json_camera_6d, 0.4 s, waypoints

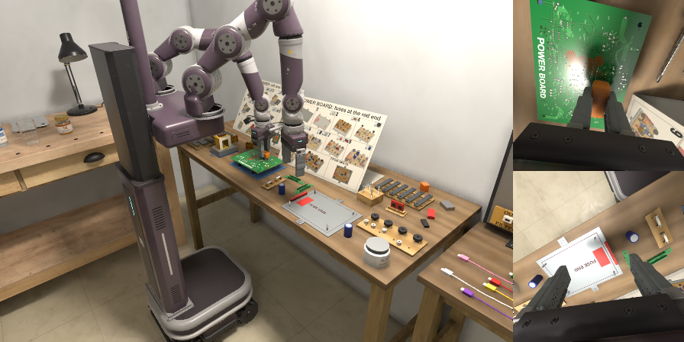R 122 -17 1126, 4 88 47, -33 -43 84, 94. L 33 -79 1465, 5 88 47, 77 -33 54, 23. Base. Camera 678, -5 -88 -47
{"right": {"position": [0.122, -0.017, 1.126], "rotation": [-0.942, 0.192, -0.275, -0.332, -0.427, 0.841], "gripper": 0.094}, "left": {"position": [0.033, -0.079, 1.465], "rotation": [-0.632, -0.333, 0.700, 0.773, -0.329, 0.542], "gripper": 0.023}, "base": [0.000, 0.000, 0.000]}

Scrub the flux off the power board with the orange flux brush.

{"right": {"position": [0.122, -0.016, 1.125], "rotation": [-0.942, 0.192, -0.275, -0.332, -0.428, 0.840], "gripper": 0.094}, "left": {"position": [-0.006, -0.060, 1.438], "rotation": [-0.631, -0.333, 0.700, 0.774, -0.334, 0.538], "gripper": 0.000}, "base": [0.000, 0.000, 0.000]}
